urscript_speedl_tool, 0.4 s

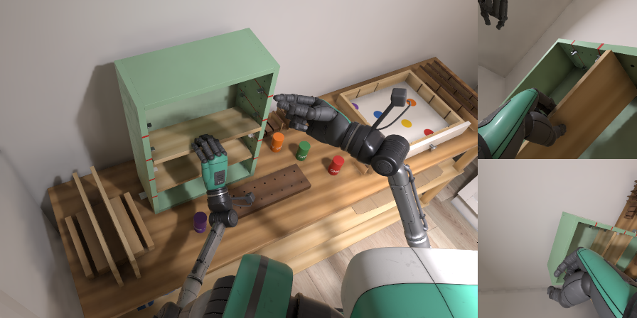R 137 529 513, -98 -21 4, -6 45 89, 9, tips 16 29 125, 15 64 125, 6 43 74, -10 40 66, -22 39 59. L -10 857 658, -50 0 87, -21 97 -12, 7, tips 16 -35 124, 21 -58 126, 4 -56 125, -13 -55 121, -28 -54 109. Base. Camera 1126, 8 81 57, 99 -10 0

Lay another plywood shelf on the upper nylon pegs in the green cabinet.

speedl(in_tool([0.000, 0.000, 0.000, 0.00, 0.00, 0.00]), a=5) # right
rq_move(230) # right
set_thumb([0.000, 0.000, 0.000]) # right
set_index([0.000, 0.000, 0.000]) # right
set_middle([0.000, 0.000, 0.000]) # right
set_ring([0.000, 0.000, 0.000]) # right
set_little([0.000, 0.000, 0.000]) # right
speedl(in_tool([0.004, 0.009, 0.033, 0.00, 0.00, 0.00]), a=5) # left
rq_move(255) # left
set_thumb([0.000, 0.000, 0.000]) # left
set_index([0.000, 0.000, 0.000]) # left
set_middle([0.000, 0.000, 0.000]) # left
set_ring([0.000, 0.000, 0.000]) # left
set_little([0.000, 0.000, 0.000]) # left
set_base([0.000, 0.000, 0.000])
